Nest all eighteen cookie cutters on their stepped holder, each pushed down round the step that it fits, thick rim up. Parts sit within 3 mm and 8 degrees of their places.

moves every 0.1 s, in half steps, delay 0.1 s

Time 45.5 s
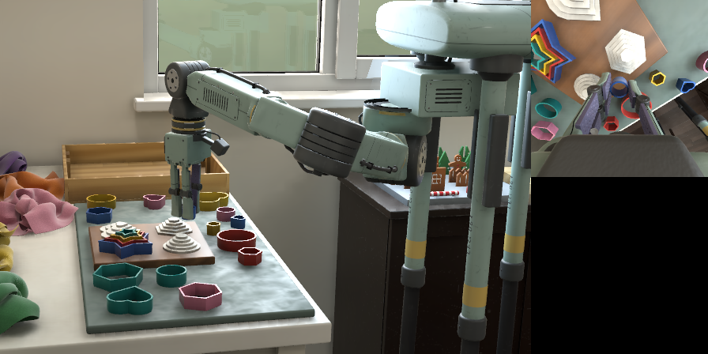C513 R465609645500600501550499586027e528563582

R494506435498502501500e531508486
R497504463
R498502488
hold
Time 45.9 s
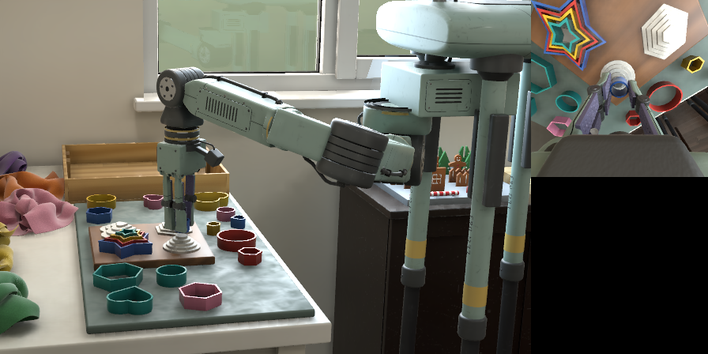C513 R464610631500600500552500586027e535566578

hold
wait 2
R500504500
R499508503
R499510503
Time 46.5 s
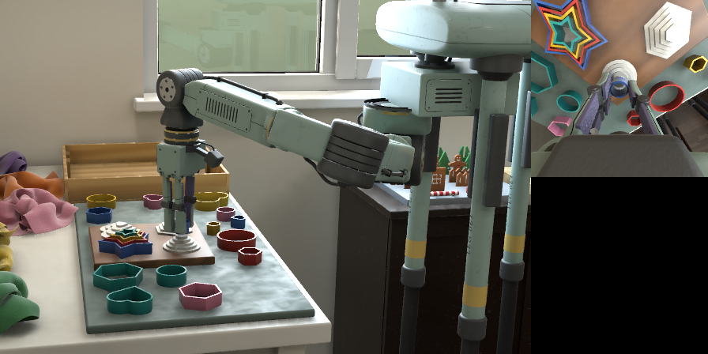C513 R463611631500600500552500586027e535566578

R500512500
R500512500
R500510500
R500506500
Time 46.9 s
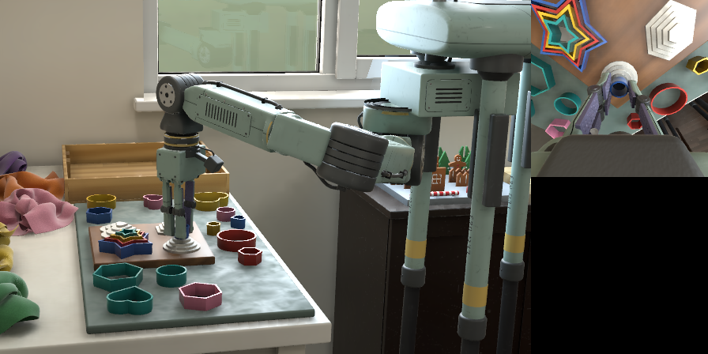C513 R463613631500600500552500586027e535567578

hold
hold
R500502500500500500510
R500500500500500500509
hold
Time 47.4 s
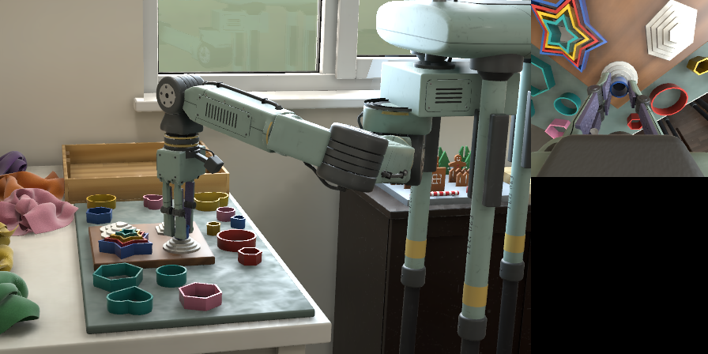C513 R463613631500600500552500586028e535567578

hold
hold
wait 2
R500484500
R501470502
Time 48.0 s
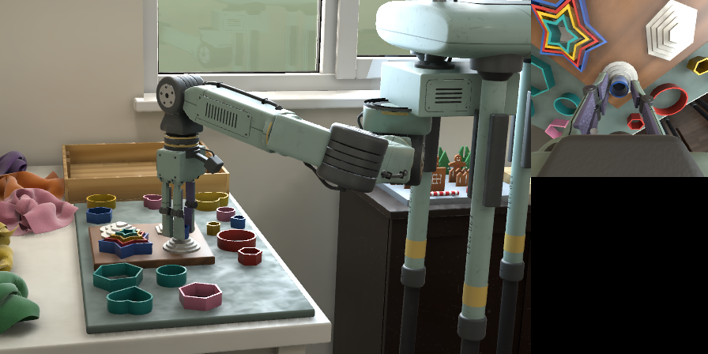C513 R463612631500600500552500586036e535567578

R502462506
R504466511
R509478535e490478509
R517492562500498500516e481476514
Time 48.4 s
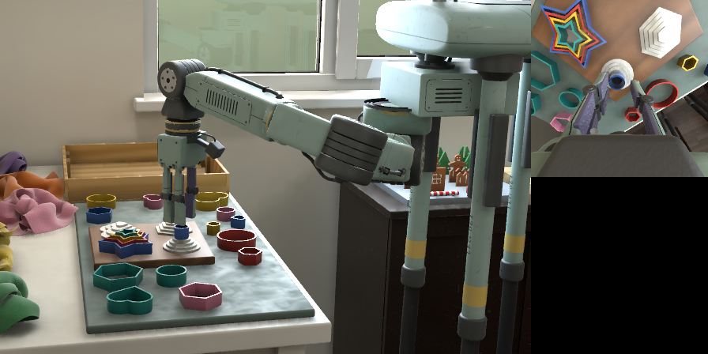C513 R464606633500600500551500586036e535564579

R526500588500494500500e470480518
R530500604502494499500e458478526
R531500612502494499500e449474533
R531500612500494500500e445472538
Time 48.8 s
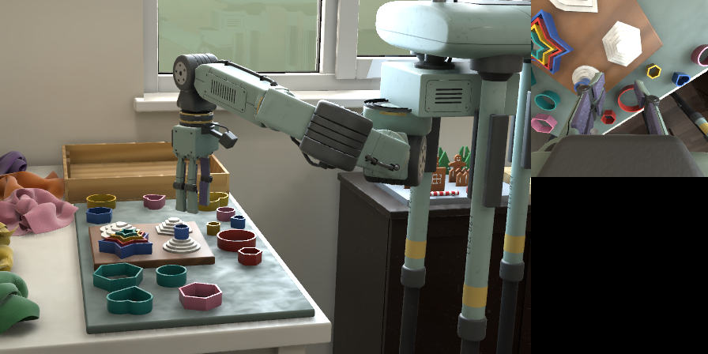C513 R470605651500600500549500587051e529559583

R533502613500494500500e440472544
R533504613502494499500e440472550
R532514614502494499500e433482554
R530528608502494499500e421514556
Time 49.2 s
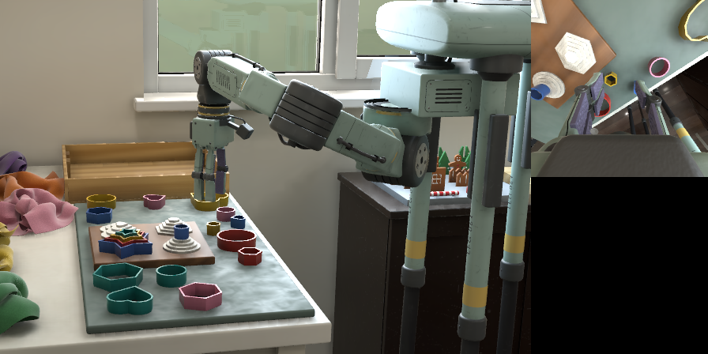C513 R476606674500600499545501590052e517553592

R525542586e429528547
R518548565502498499500
R509536537502498499500
R505522515
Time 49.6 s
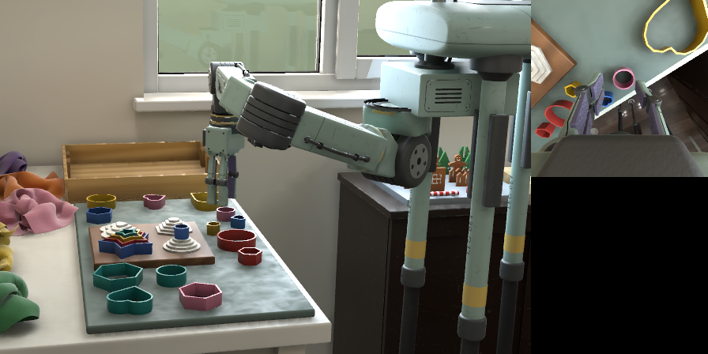C513 R481614691500600499542501591052e503556602

hold
R500502500
hold
hold
hold
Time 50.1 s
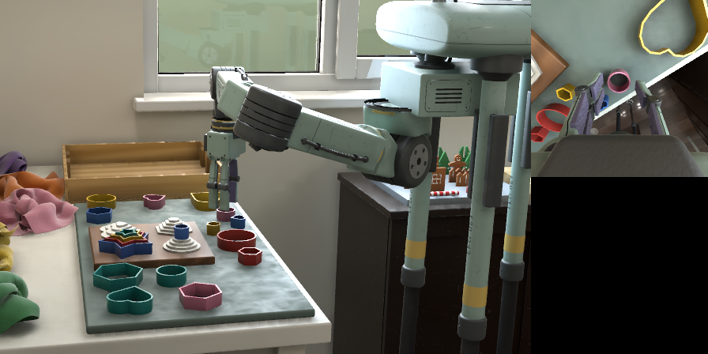C513 R482616692500600500542500591052e502557604

R499512498
R499524498
R500528500
R500524500500500500482
R500514500
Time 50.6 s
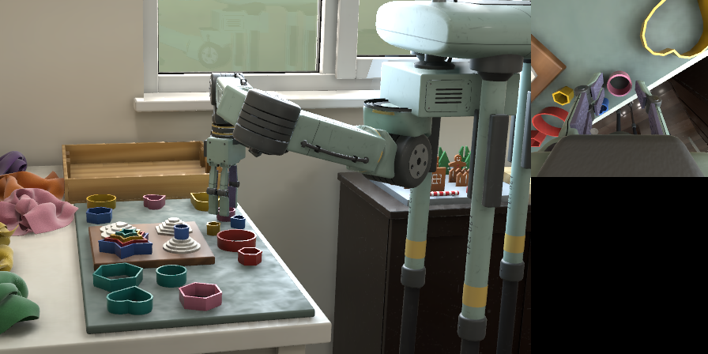C513 R482620691500600500542500591052e501559603

R500508500
hold
hold
hold
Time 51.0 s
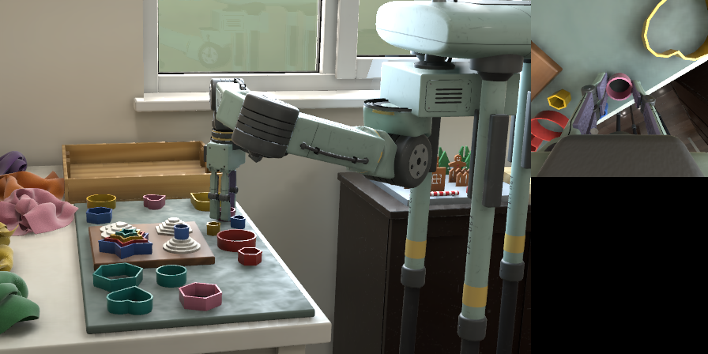C513 R482622691500600500542500591039e501560603

hold
R500500500500500500494
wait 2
R500482500
R500462500
R499434496e515468500
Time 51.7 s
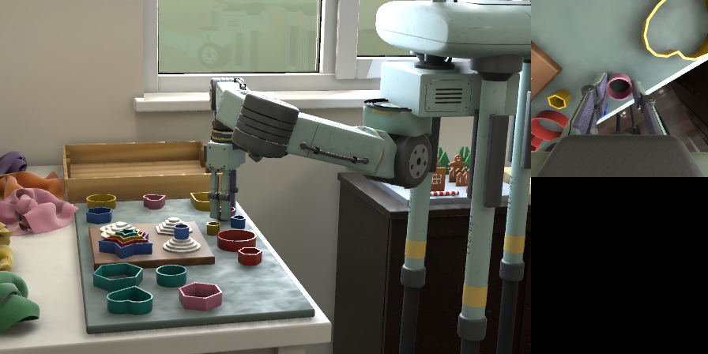C513 R482621692500600500542500591039e501559603

R496420489e521464493
R491430463500496500500
R482454436500494500500
R474480410500492500500
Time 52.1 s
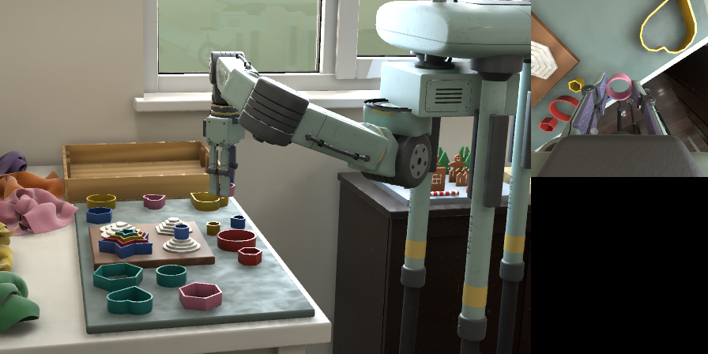C513 R480606687500600500540500591039e508554599

R470494396499490498500e562520443
R468500386499488498500e566524444
R468500386498488501500e564522451
R469500388498488501500e560520458
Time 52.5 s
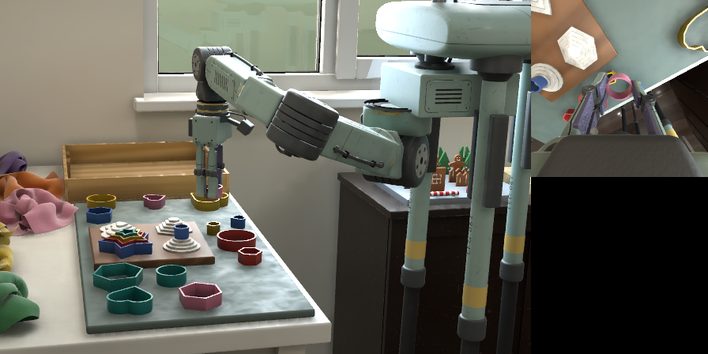C513 R475604668501600501535499594039e518558590

R469502388498490501500e556518466
R467504389498490501500e554514471
R468506391498490501500e557486480
R474506410498490501500e546480488
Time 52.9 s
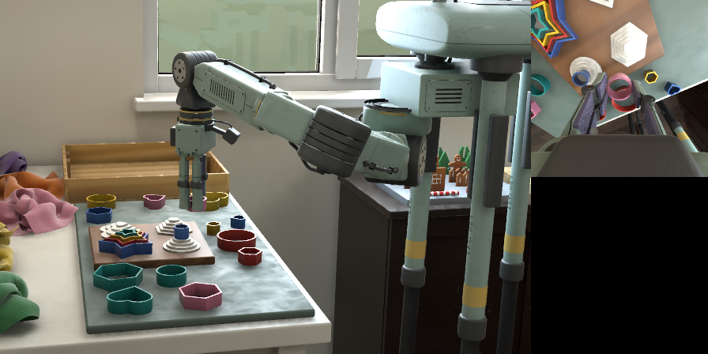C513 R468604645500600501528499596039e529562582

R482506435e529488493
R489506466498496501500e513502494
R496504487
hold
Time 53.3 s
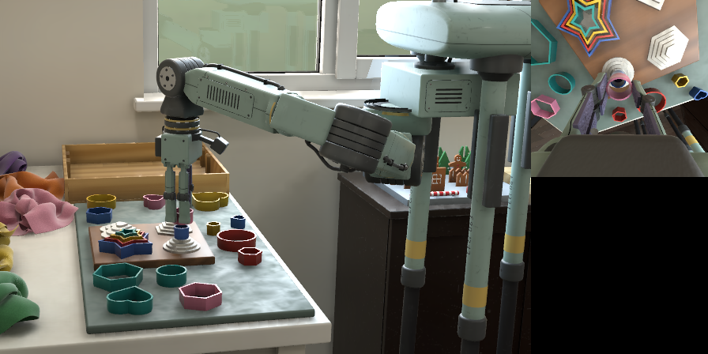C513 R463605631500600500522500597039e536560580

hold
hold
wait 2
R501506502500504500500
R501514502
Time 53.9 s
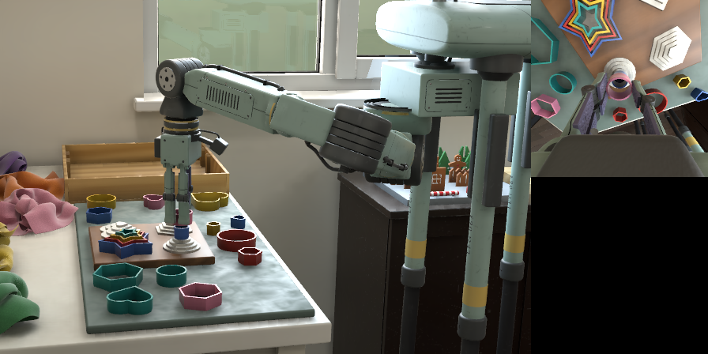C513 R463606631500600500523500597039e536560580

R501522502500504500500
R500524500
R500524500
R500522500
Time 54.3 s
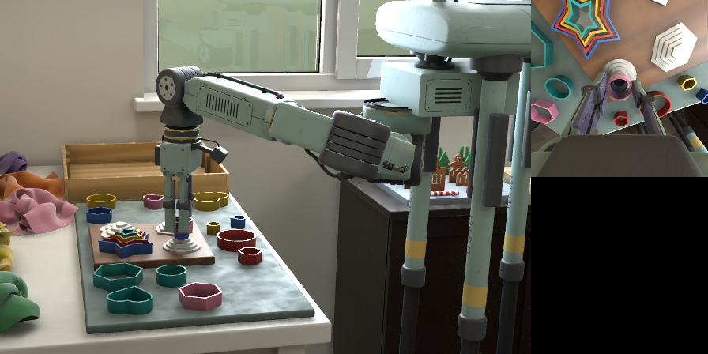C513 R464610631500600500525500597039e536562579

R500518500
R500514500
R500512500
R500510500
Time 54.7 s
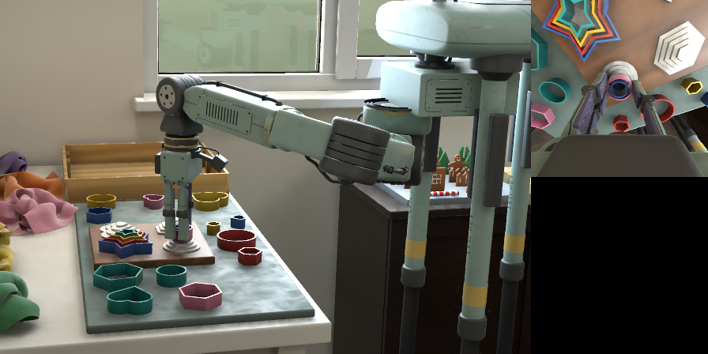C513 R464614631500600500525500597039e536565578

hold
R500504500
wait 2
R500502500500500500510
R500500500500500500509
hold
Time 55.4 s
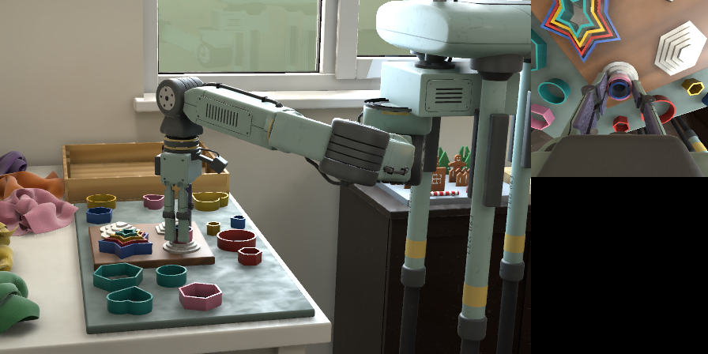C513 R464614631500600500525500597039e536565578

hold
hold
hold
hold
R500484500
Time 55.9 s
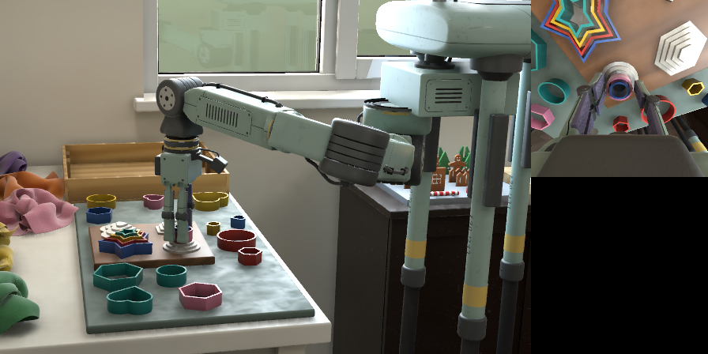C513 R463614631500600500525500597048e536565578

R500466500e503482503
R499456496e504474505
R499460490e508476504
R498476467500498500500
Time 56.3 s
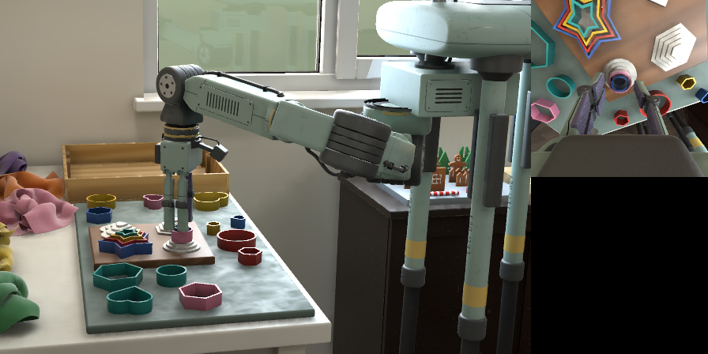C513 R463608630500600500525500597048e536562579

R498492442500496500516
R500500418502492499500
R500504406500492500500e538512486
R497516398500492500500e538516486
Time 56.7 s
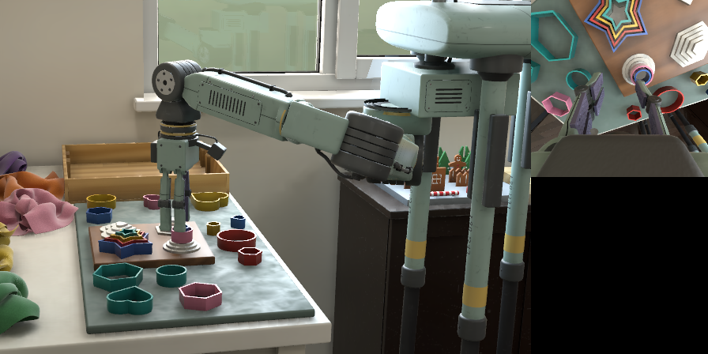C513 R463606618500600501521499598056e541562577

R499530402500492500500e532520488
R497544417e528524489
R500548439498496501500e520524492
R499536469e511518494
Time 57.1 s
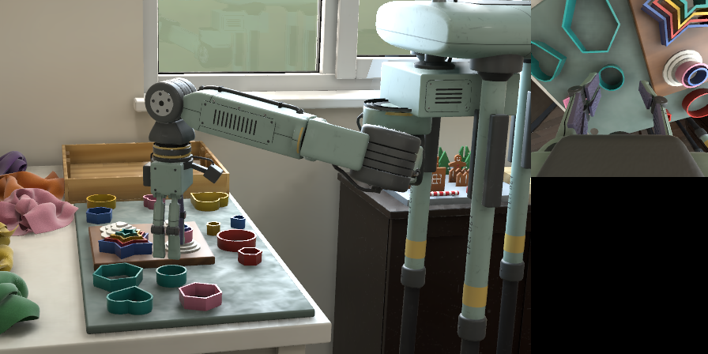C513 R462612599500600501517499599064e547566575

R500522487e503512497
R499508498
hold
hold
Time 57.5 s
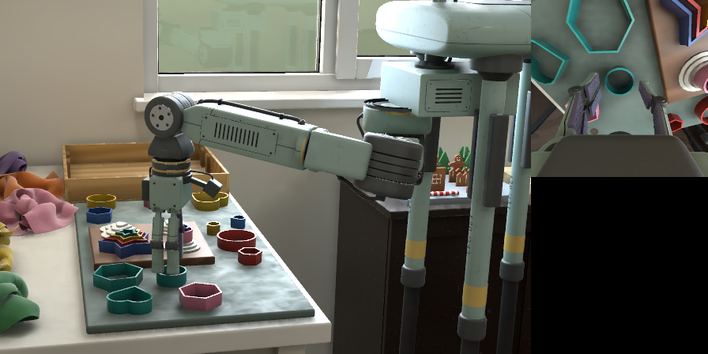C513 R462616597500600500516500599064e549569574

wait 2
R500512500
R500522500500498500500
R500526500
R498522501500500500482
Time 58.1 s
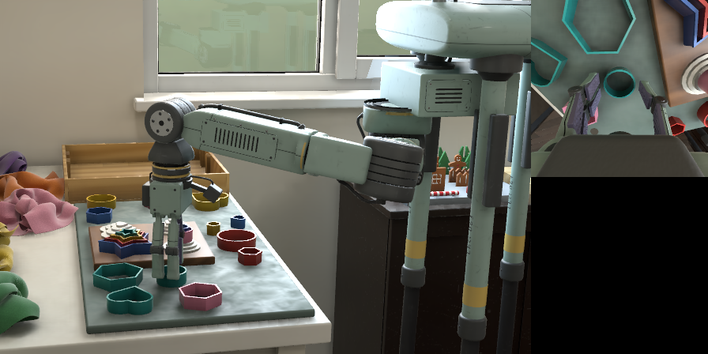C513 R462620597500600500515500599064e549571574

R500514500
R500508500
hold
R500502500
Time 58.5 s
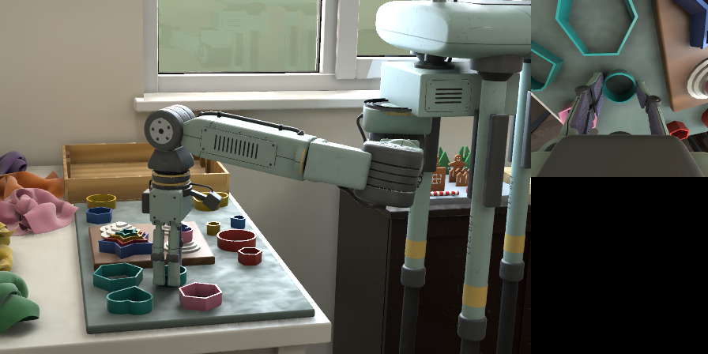C513 R462622597500600500516500599051e549572573

hold
R500502500500500500494
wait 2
R500484500
R500462500
R499434504e496462508
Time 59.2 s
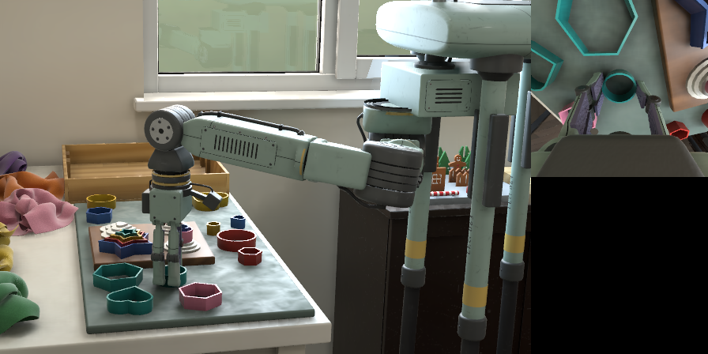C513 R462621597500600500516500599051e549572573

R500420513500498500500e493452511
R502428539500492500500
R503452568500486500500
R500480594499480498500e473474513
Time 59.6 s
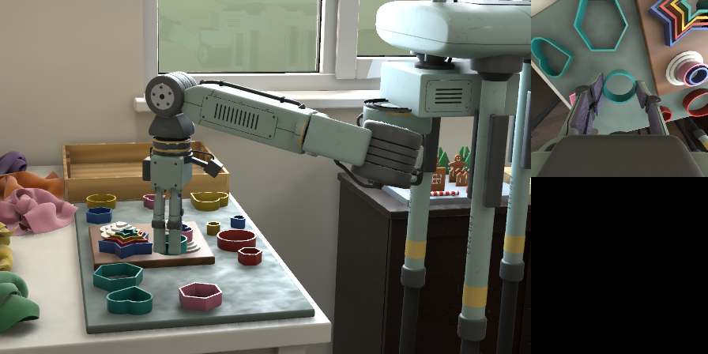C513 R462607600500600500513500599051e548564575

R501496611502478499500e465476515
R503508610502478499500e463480516
R501508598502480499500e465482515
R501506569502486499500e472490511
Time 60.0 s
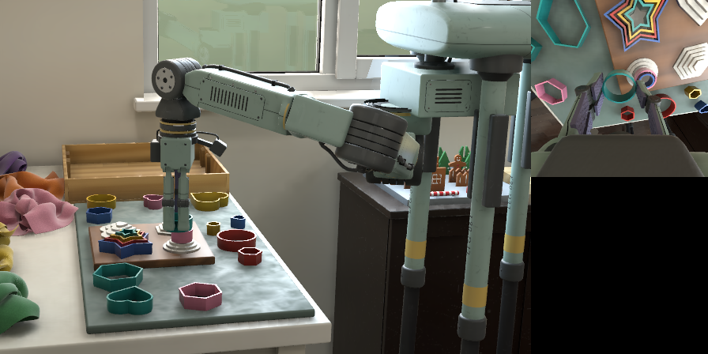C513 R463605621500600499499501600051e541559578

R500504540502492499500
R500502515
hold
R500500500
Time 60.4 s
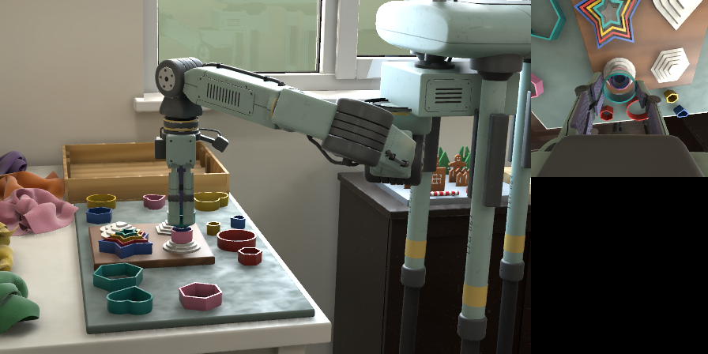C513 R463606631501600500492500600051e537557580

hold
hold
R499508498
R501516497
R502524499
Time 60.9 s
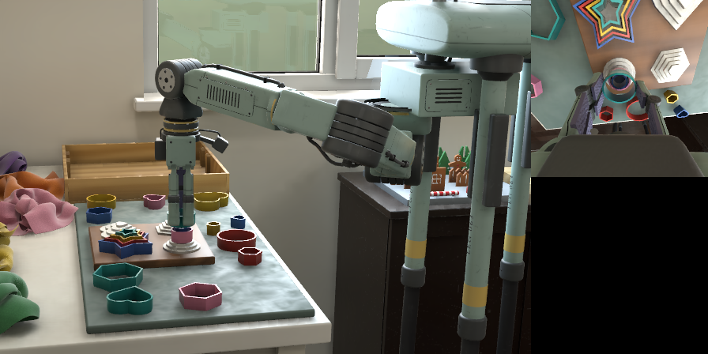C513 R463606631501600500492500600051e537558580

R500530500
R500530500
R500526500
R500520500
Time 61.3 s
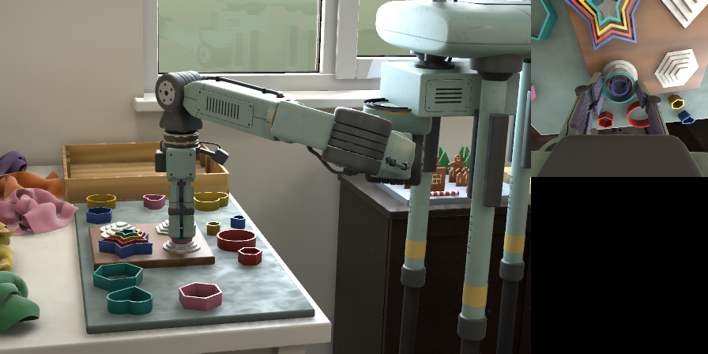C513 R464612631501600500492500600051e537561579

R500516500
R500512500
R500508500
R500506500
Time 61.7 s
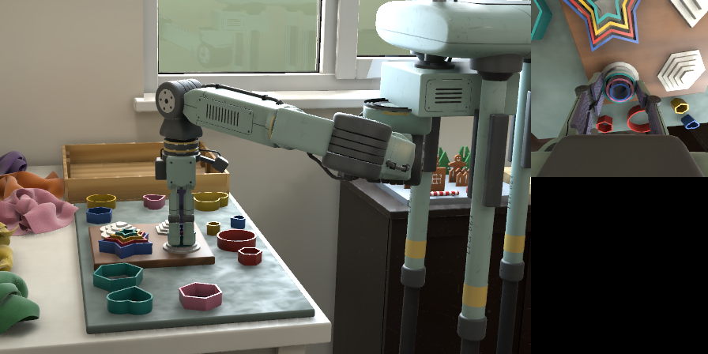C513 R464615631501600500492500600051e537563579

R500504500
R500504500500500500500
hold
R500504500500500500510
R500502500500500500509
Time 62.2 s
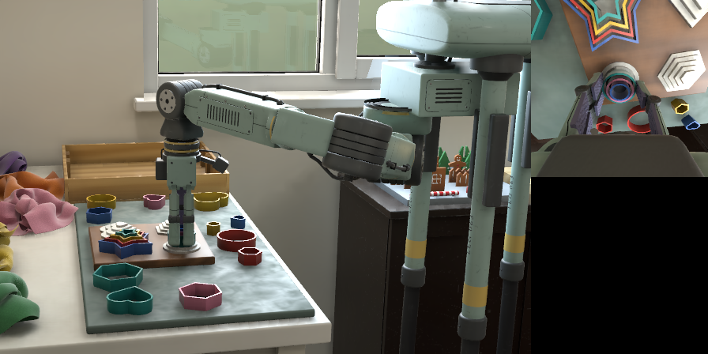C513 R464615631500600500492500600051e537563579

R500500500
Re503492501
hold
hold
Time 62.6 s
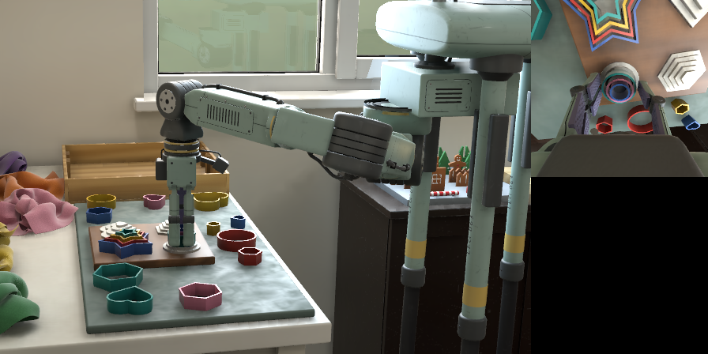C513 R464615631500600500492500600060e537562579

hold
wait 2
R500482500
R500464500
R498452501
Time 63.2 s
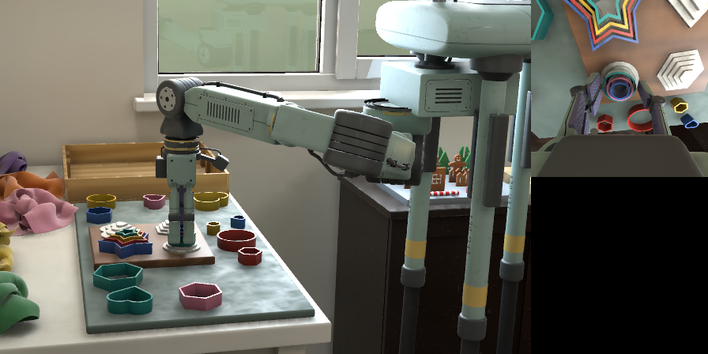C513 R464612631500600500492500600060e537561579

R497456505
R486472521
R473490540500498500516e460484521
R455500564e437484532
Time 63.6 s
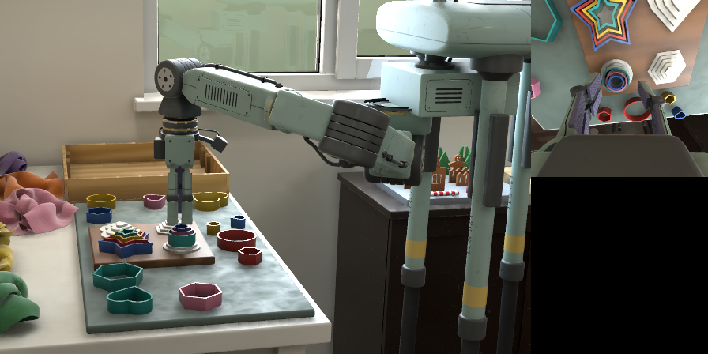C513 R462606633500600500492500600060e535558580

R444502581500498500500e420484544
R437500593500498500500e408488554
R437500593e412492559
R436500596501498502500e413494565
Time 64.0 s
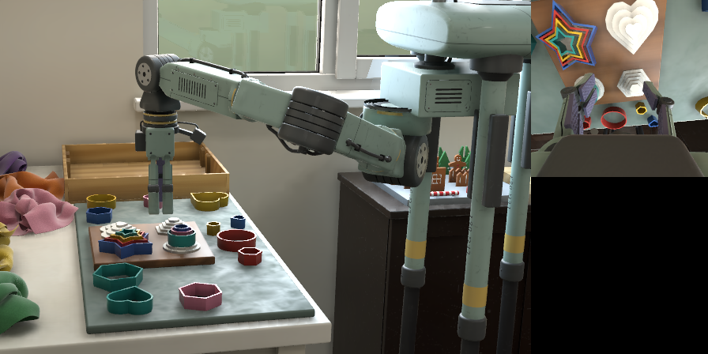C513 R451606650501600500490500600076e520555589

R434500596501498502500e417496570
R435500594501498502500e423498575
R437500593501498502500e428502579
R435500594501498502500e430504585
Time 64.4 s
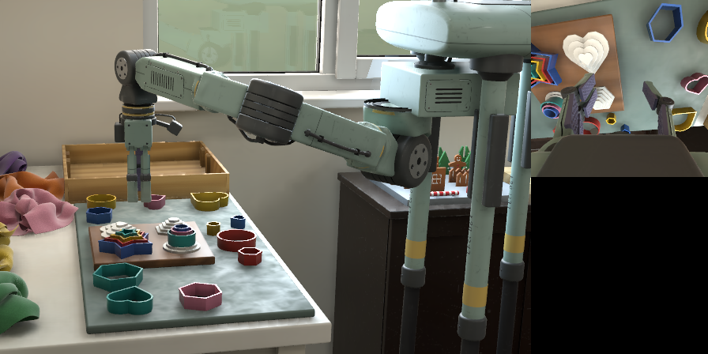C513 R437606670501600500489500599076e503554604

R435500594501496502500e436506589
R437502593e441508594
R437504593501498502500e444512601
R436516591501498502500e450518602
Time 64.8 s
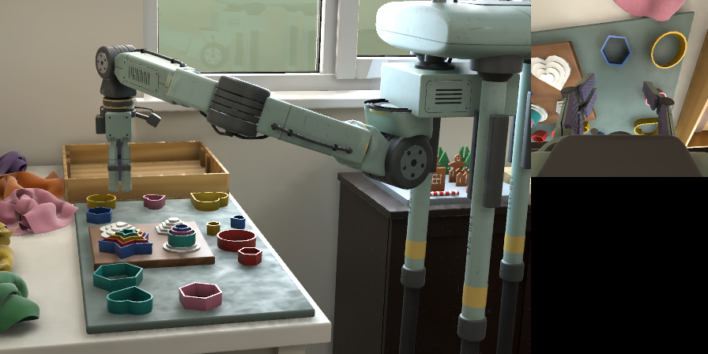C513 R425606689501600500487500599076e489555623

R438530589e456524602
R447544573501498502500e466532586
R462550554e476530564
R479538527
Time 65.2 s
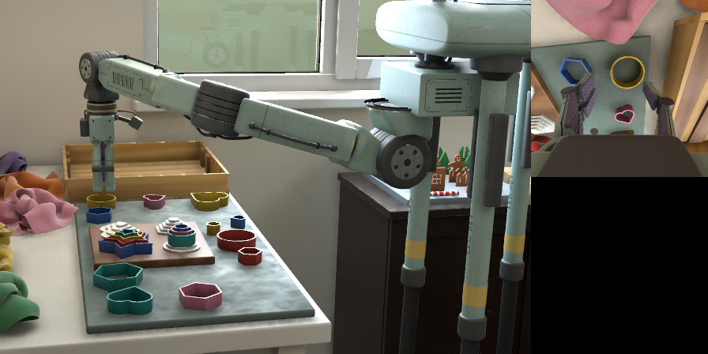C513 R414612706501600500485500599076e480560645

R491524511
hold
R499504498
hold
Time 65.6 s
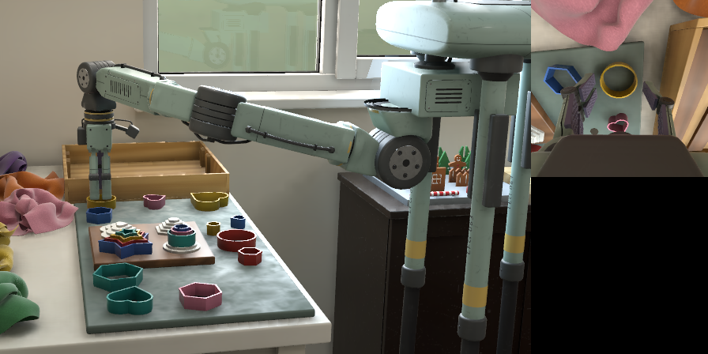C513 R412616709501600500485500599076e479563649

hold
hold
R500512500500498500500
R499524498
R499528498500498500500
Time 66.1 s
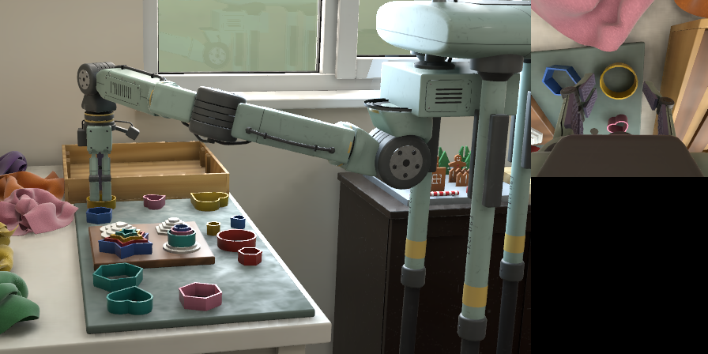C513 R412619709500600500484500599076e478564648

R499522498500500500482
R500514500
R500508500
R500504500
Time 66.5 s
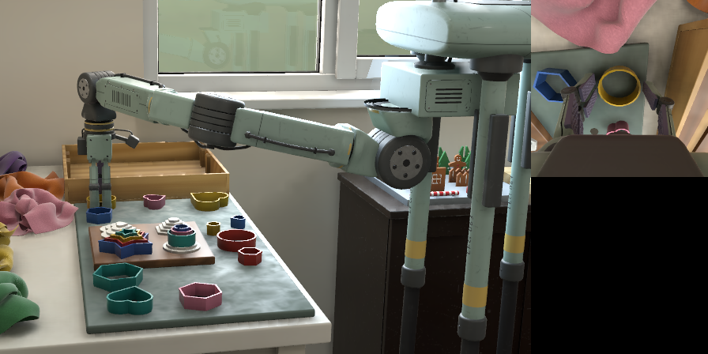C513 R412622708500600500484500599076e478566647

hold
hold
hold
hold
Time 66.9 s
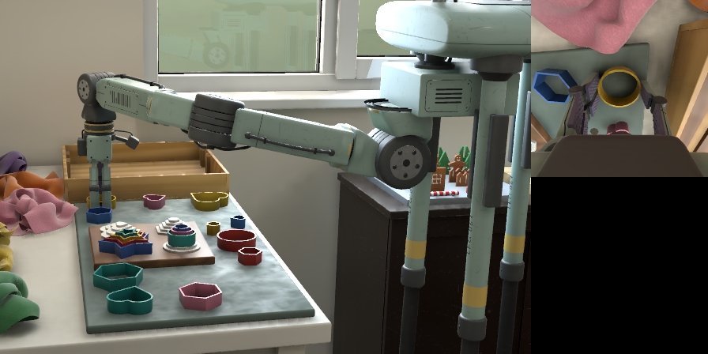C513 R412622708500600500484500599063e478566647

hold
R500482500500500500494
R500462500
R503434497
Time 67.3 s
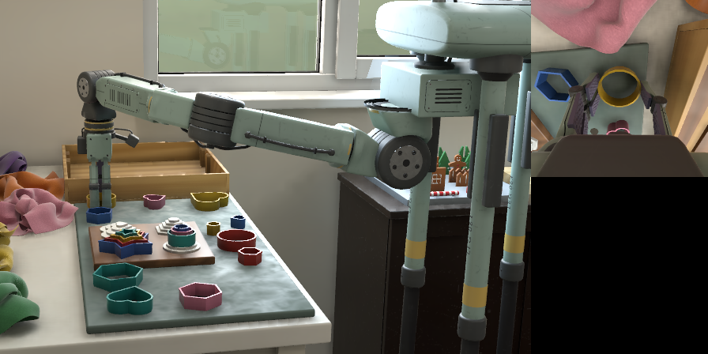C513 R412620708500600500484500599063e478566647

R508420491e511456503
R522428470
R538452446
R551480421500502500500
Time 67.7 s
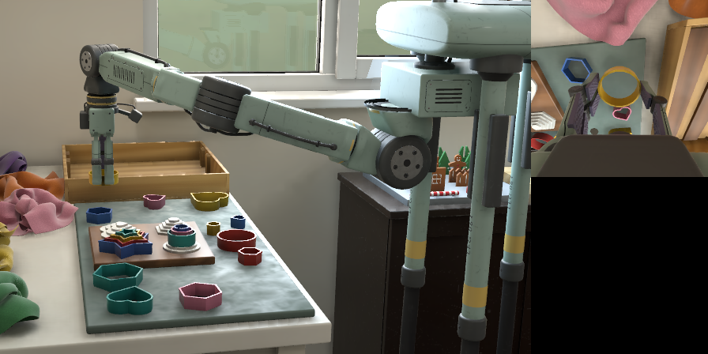C513 R415606705500600500484500599063e480558646

R561492407e543482390
R566500404499502498500e552484391
R566500404499502498500e556488399
R566502402499504496500e562496403
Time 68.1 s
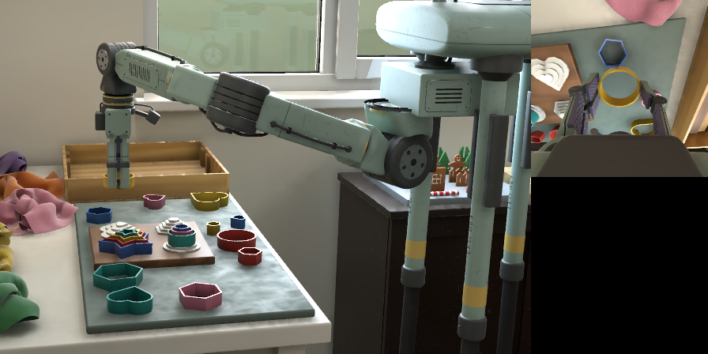C513 R428604684499600500486500599063e492554619

R568500401e567498408
R568500403501502497500e573500412
R566500402499502498500e579500417
R566502402499504498500e579504425
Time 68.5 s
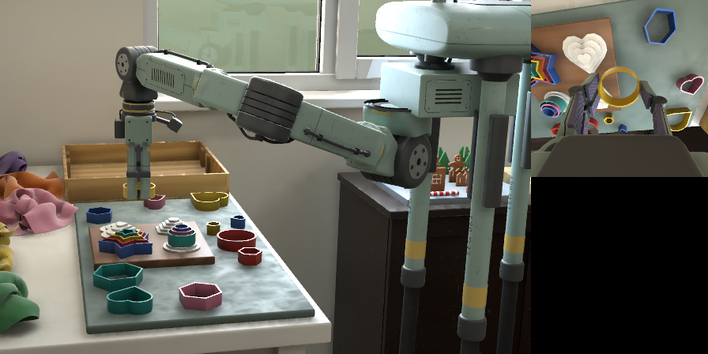C513 R440604666499600500488500599063e503553605

R566502404e585506429
R568504401e592510431
R566506404499502498500e592512440
R562508409499504498500e587516450
